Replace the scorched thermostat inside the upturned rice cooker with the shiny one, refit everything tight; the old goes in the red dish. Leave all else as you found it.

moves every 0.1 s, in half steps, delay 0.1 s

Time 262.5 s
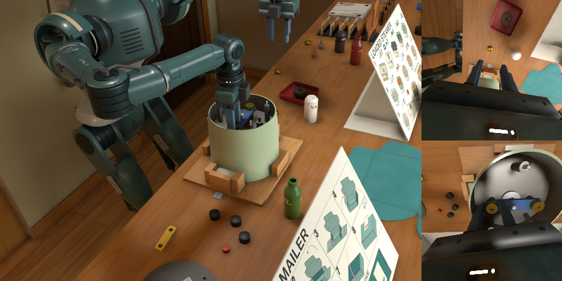C537 R503655469500600500532500595034e444598422 L543631546500600500586500449038e525582619

R500500500500556500500
R501500498500596500500
R501500498500618500500e498490499
R501500498500622500500
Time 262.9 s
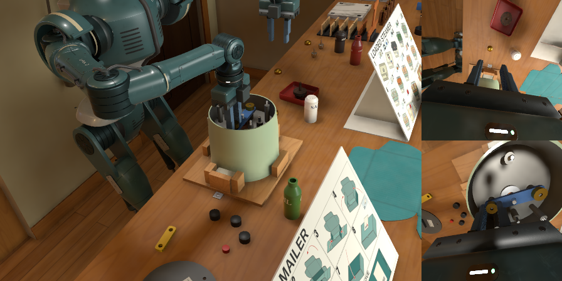C537 R504655470500600500572500569023e444597422 L543631546500600500586500449038e525582619

R501500498502624501500
R500500500502622501500
R500500500502624501500
R500500500500622500500
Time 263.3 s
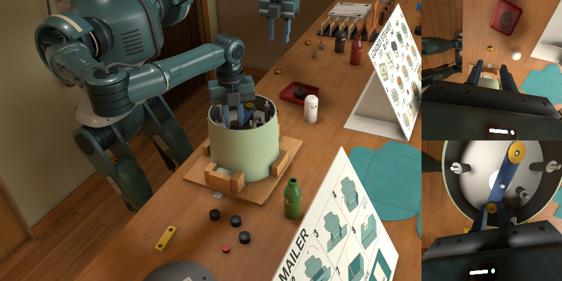C537 R504655469500600500599500487022e444597422 L543631546500600500586500449038e524583619

R500500500500624500500
R500500500502622501500
R500500500502622501500
R500500500502622501500
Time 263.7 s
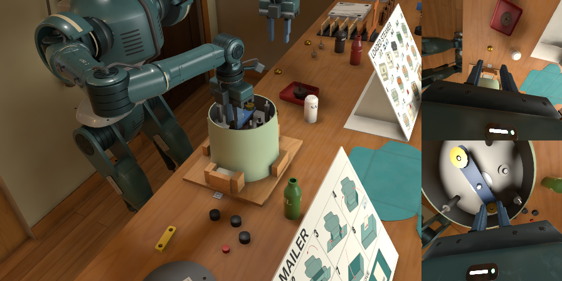C537 R504656469500600500561500421022e444597422 L543631546500600500586500449038e524583619

R500500500502622501500
R500500500502622501500e500494500
R500500500502622501500
R500500500502624501500
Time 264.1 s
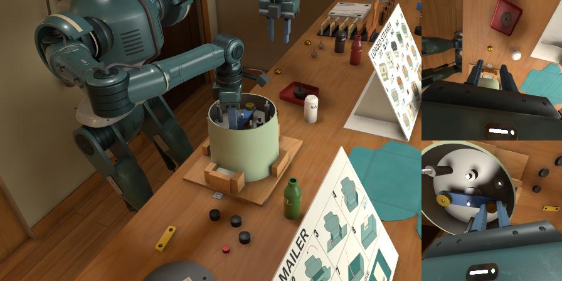C537 R504656469500600500467500406022e444596422 L543631546500600500586500449038e525582619

R500500500502624501500
R500500500502624501500
R501500498502624501500
R501500498502624501500e498490499
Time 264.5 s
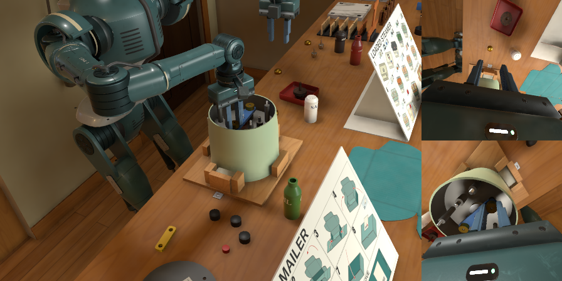C537 R504656469500600500406500467022e444596422 L543631546500600500586500449038e525582619

R501500498500624500500
R500500500500616500500
R500500500500574500500
R500500500500528500500
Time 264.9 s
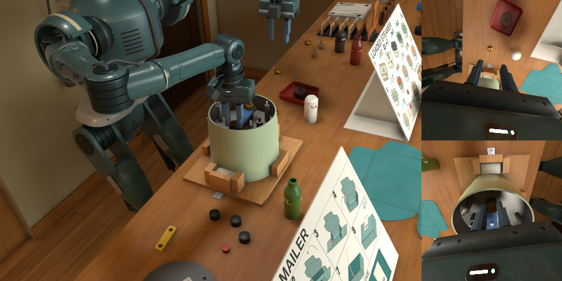C537 R504656469500600500412500548022e444595423 L543631546500600500586500449038e525582619

hold
hold
R500500500500496500512
R500500500500484500500
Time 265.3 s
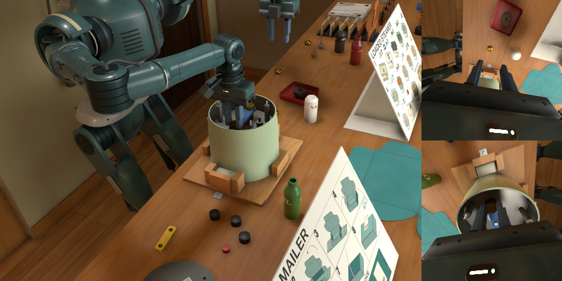C537 R504656469500600500415500552024e444595423 L543631546500600500586500449038e525582619

R500500500500444500500
R500500500500404500500
R499500497500382500500
R499500497500378500500
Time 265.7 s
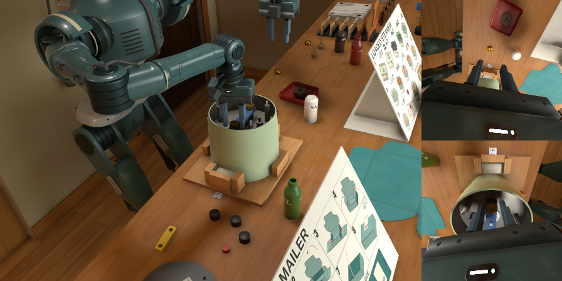C537 R504656469500600500400500506034e444596422 L543631546500600500586500449038e525582619

R500500500498378499500
R501500503498376499500
R499500502500378500500e500496500
R500500500500378500500
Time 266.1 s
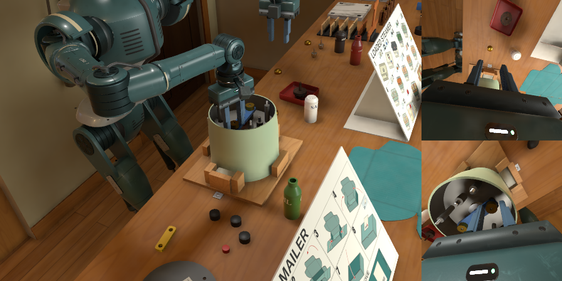C537 R504656469500600500433500426034e445596423 L543631546500600500586500449038e525582619

R501498498500378500500
R500500500500376500500
R500500500500376500500
R500500500501378498500
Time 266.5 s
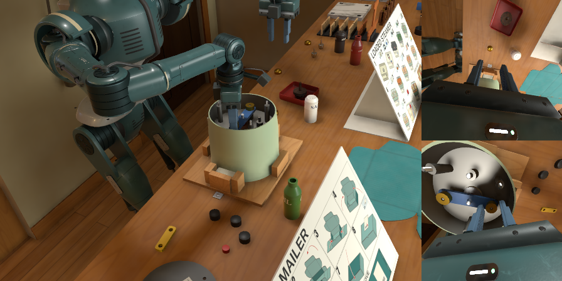C537 R504656469500600500515500401034e445597423 L543631546500600500586500449038e525582619

R500500500501378498500
R500500500500376500500e500498500
R500500500498378499500
R500500500498378499500
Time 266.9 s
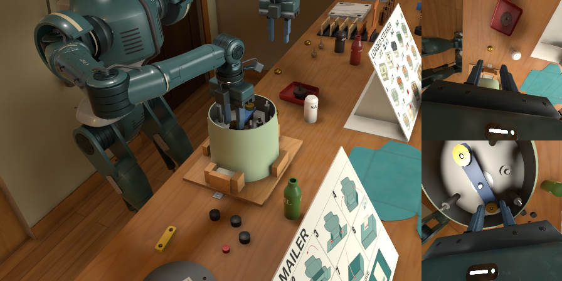C537 R504655469500600500586500449034e444597422 L543631546500600500586500449038e525582619

R500500500500376500500
R500500500500378500500
R500500500500376500500
R500500500500378500500
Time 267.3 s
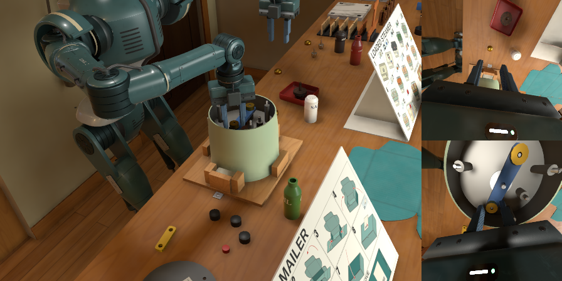C537 R504656469500600500594500535034e444598422 L543631546500600500586500449038e525582619

R500500500500376500500e500494500 Le500502500
R500500500500386500500
R500500500498426499500
hold
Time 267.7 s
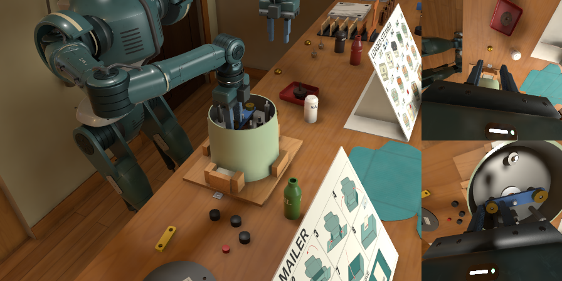C537 R504655469500600500544500590034e444597422 L543631546500600500586500449038e525582619

R500500500500496500500
hold
R500500500500502500466
R500500500500504500500
R500500500500514500500
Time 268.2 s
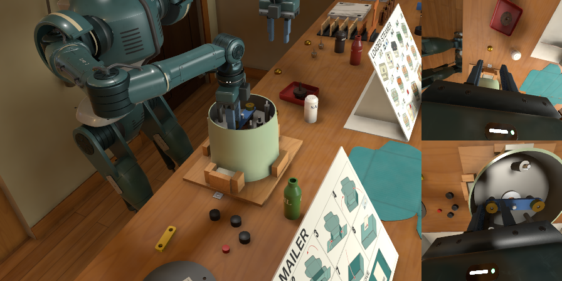C537 R504655469500600500532500595029e444597422 L543631546500600500586500449038e525582619

R500500500500552500500
R500500500500592500500
R500500500502612501500
R500500500502618501500
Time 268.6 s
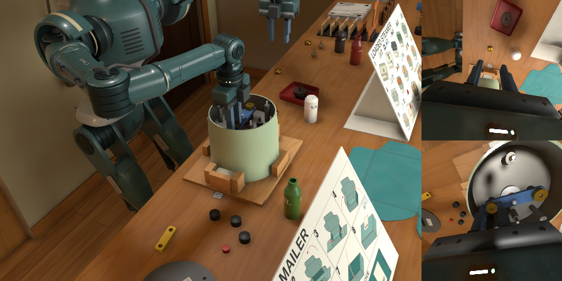C537 R504655469500600500571500571023e444598422 L543631546500600500586500449038e525582619

R500500500500618500500
R500500500500618500500e500496500
R500500500500616500500
R500500500500616500500
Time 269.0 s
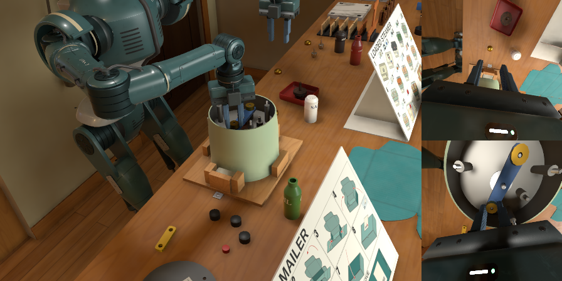C537 R504656469500600500600500493023e444597422 L543631546500600500586500449038e525582619

R500500500500616500500
R500500500502618501500e498492499
R500500500502618501500
R500500500500618500500
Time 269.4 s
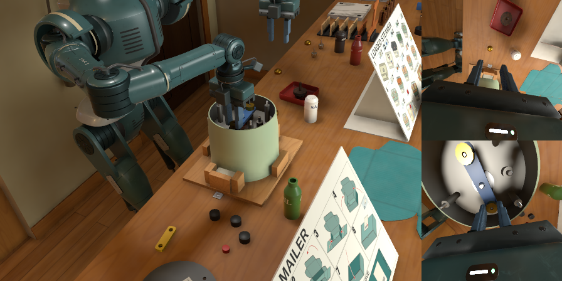C537 R504656469500600500561500420023e444596422 L543632546500600500586500449038e525583619

R500500500499616502500
R500500500499612502500
R500500500500590500500
R500500500500566500500
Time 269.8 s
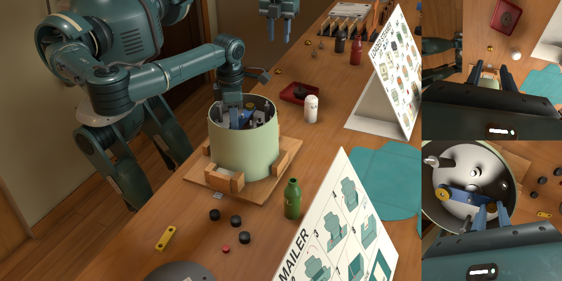C537 R504656469500600500493500400023e445596423 L543631546500600500586500449038e525583619

R500500500500550500500
R500500500500548500500
R500500500500548500500
R500500500500548500500
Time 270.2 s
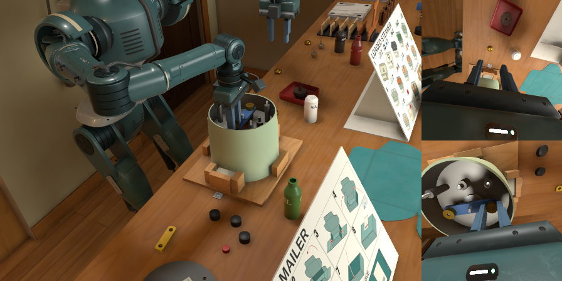C537 R504656469500600500448500414023e445596423 L543631546500600500586500449038e525583619

R500500500500548500500
R500500500500548500500
R500500500500548500500
R500500500500548500500
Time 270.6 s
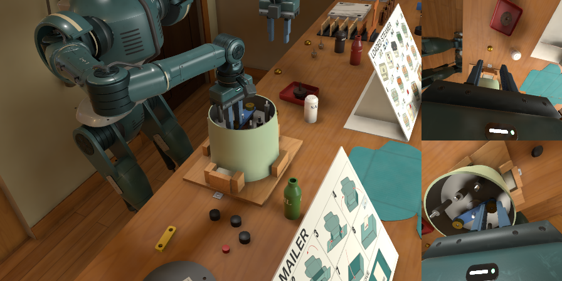C537 R504656469500600500422500437022e445596423 L543631546500600500586500449038e525583619

R500500500500550500500
R500500500500496500500
hold
hold
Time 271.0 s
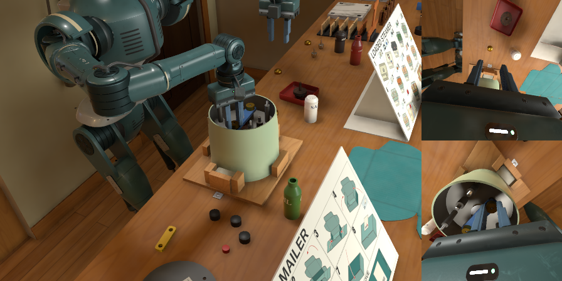C537 R504656469500600500415500448022e445597423 L543631546500600500586500449038e525583619

hold
hold
R500500500500496500512
hold
R500500500500498500500
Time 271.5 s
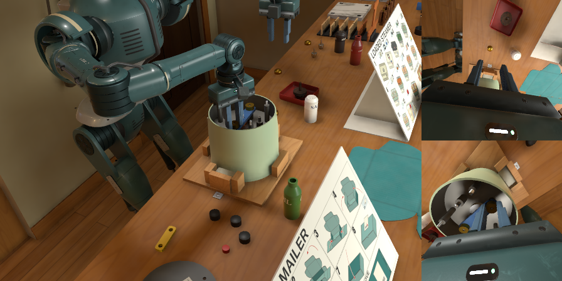C537 R504656469500600500416500446031e445597423 L543631546500600500586500449038e525583619

hold
R500498500
R500472500
R498440499
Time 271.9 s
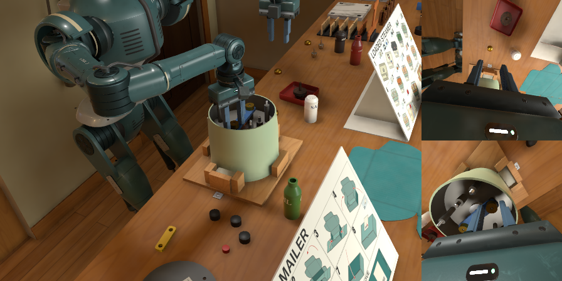C537 R504654469500600500416500446034e445596423 L543631546500600500586500449038e525583619

R491422489500508500500
R477426473500520500500
R459454446500528500500
R439496423500532500500
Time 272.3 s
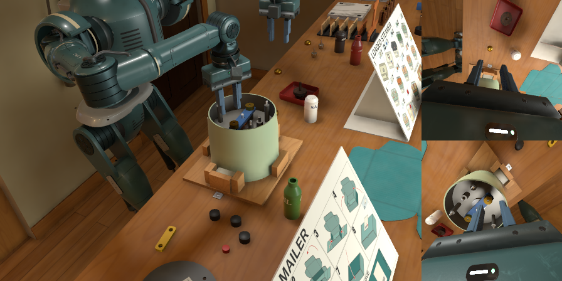C537 R499640464500600500410500457034e438590419 L543631546500600500586500449038e525583619

R431534410500534500500
R429554409500536500500
R430568411499536502500e403526470
R434574415499536502500
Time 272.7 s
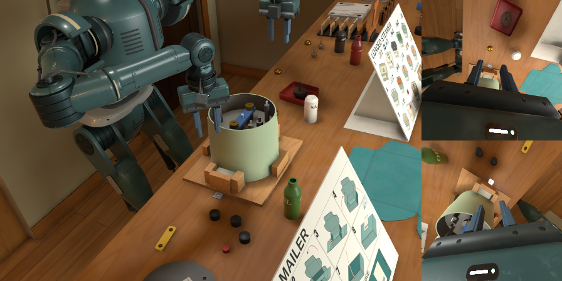C537 R484650445500600500402500481034e417595410 L543631546500600500586500449038e525583619

R437578416500536500500
R438580420500536500500
R439586423500536500500
R441586423500536500500
